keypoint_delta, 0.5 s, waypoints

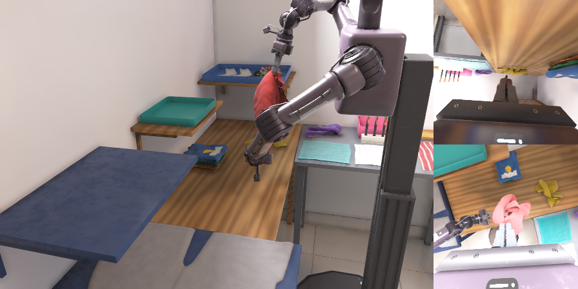R 240 324 1581, -25 97 8, 45 4 89, 2. L 185 714 1508, 26 47 84, -96 0 29, 3. Base. Camera 1624, -1 39 92, 100 3 0

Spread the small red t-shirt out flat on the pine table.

R500518498502500505496499498 L490445451501517489492517492 B500500500
